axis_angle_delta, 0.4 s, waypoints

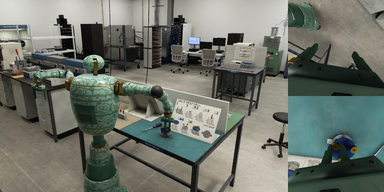R 161 -581 981, 0 0 -100, -2 100 0, 23. L 30 598 1187, 0 0 -100, 0 100 0, 110. Base. Camera -1509 -915 1839, 90 29 -31, 31 -95 -1

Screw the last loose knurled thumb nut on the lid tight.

right position: 0.0 0.0 0.0; gripper: 3.8
left position: 0.1 0.0 0.0
base: 0.0 0.0 0.0
